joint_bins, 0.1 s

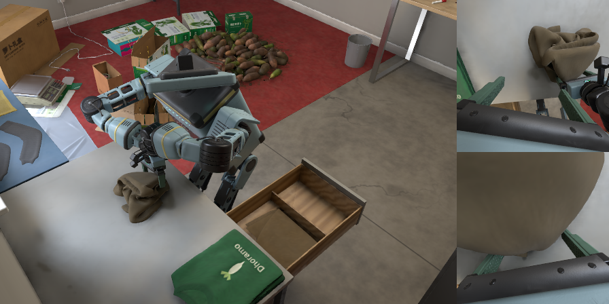R joints 108 18 -106 129 -108 81 -73, 290 -39 198, 0 -1 -100, 12 -99 1, 110. L joints -30 145 70 129 113 -74 65, 355 123 391, 0 0 -100, -35 -94 0, 110. Torso joints 412. Base. Camera 916 1144 1558, -50 -54 -68, -75 66 2

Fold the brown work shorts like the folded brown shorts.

128 128 128 128 128 128 128 232 128 128 128 128 128 128 128 255 128 128 128 128
